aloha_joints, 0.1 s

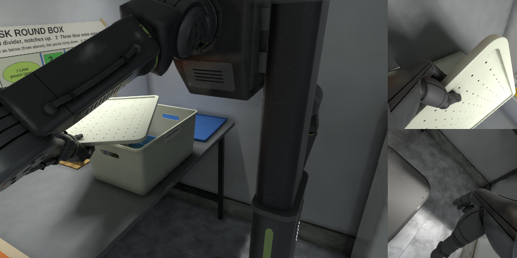R joints -42 5 6 51 -25 18 27, -40 -269 573, -21 0 -98, 98 0 -21, 81, tips 13 -10 103, 18 89 104, 3 90 105, -11 90 102, -24 88 86. L joints 19 72 -57 115 -67 14 -67, 437 178 988, 49 -86 12, -11 7 99, 0, tips 13 -34 104, 17 -44 106, 3 -43 105, -10 -42 102, -23 -41 91. Torso joints 840. Base. Camera -200 615 1317, 46 -79 -41, -87 -49 -3
[0.337, 1.254, -0.997, 2.011, -1.167, 0.244, -1.167, 0.00, 0.013, -0.034, 0.104, 0.017, -0.044, 0.106, 0.003, -0.043, 0.105, -0.010, -0.042, 0.102, -0.023, -0.041, 0.091, -0.736, 0.096, 0.100, 0.884, -0.436, 0.313, 0.469, 1.00, 0.013, -0.010, 0.103, 0.018, 0.089, 0.104, 0.003, 0.090, 0.105, -0.011, 0.090, 0.102, -0.024, 0.088, 0.086, 0.840, 0.000, 0.000, 0.000]

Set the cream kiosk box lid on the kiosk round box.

[0.465, 1.060, -0.957, 1.818, -1.141, 0.569, -1.299, 0.00, 0.016, -0.063, 0.089, 0.016, -0.024, 0.096, 0.003, -0.038, 0.103, -0.009, -0.035, 0.098, -0.024, -0.041, 0.092, -0.735, 0.096, 0.100, 0.883, -0.436, 0.314, 0.469, 1.00, 0.013, -0.010, 0.103, 0.018, 0.089, 0.104, 0.003, 0.090, 0.105, -0.011, 0.090, 0.102, -0.024, 0.088, 0.086, 0.840, 0.000, 0.000, 0.000]
